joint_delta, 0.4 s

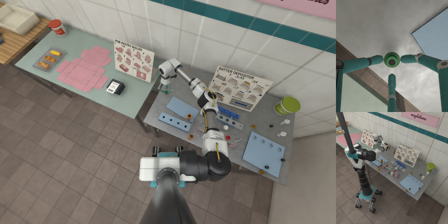R joints 72 11 -72 54 -114 91 50, 640 14 74, 0 0 -100, -99 16 0, 37, tips 0 -25 200, 22 13 199, -21 12 200. Torso joints 446. Base. Head 0 69. Camera 38 -5 1095, 36 0 -93, 0 -100 0

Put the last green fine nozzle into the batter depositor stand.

R489495496487495484494500t500500500i500500500m500500500
